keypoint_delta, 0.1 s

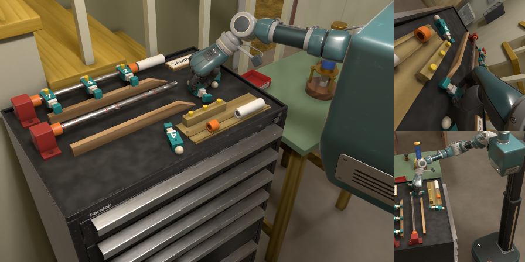R 21 623 954, -21 95 23, -84 -6 -53, 12, tips 15 26 124, 15 62 126, 7 44 65, -10 41 57, -22 41 52. Base. Camera 651, 2 64 77, 100 -2 0

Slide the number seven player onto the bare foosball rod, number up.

R514501507457497475478492489t501517495i502483494m500500499r500500500l500500499 B500500500
